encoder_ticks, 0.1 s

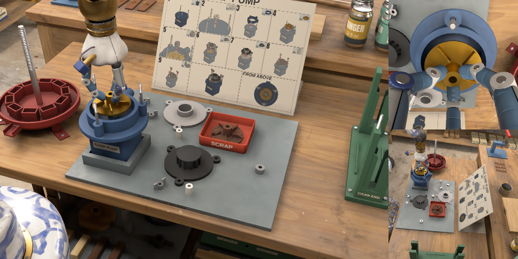R joints 14 18 12 111 -5 52 -59, 474 -29 987, 1 0 -100, 52 86 0, 17, tips 0 -17 147, 15 8 147, -13 8 146. Torso joints 537. Base. Camera -247 -452 1530, 75 24 -62, 31 -95 1
2211,2248,2186,3308,1994,2635,1380,17,0,-17,147,15,8,147,-13,8,146,537,0,0,2048

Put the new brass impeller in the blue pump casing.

2210,2252,2185,3312,1993,2626,1381,2,0,0,138,-5,-6,134,2,-4,136,538,0,0,2048
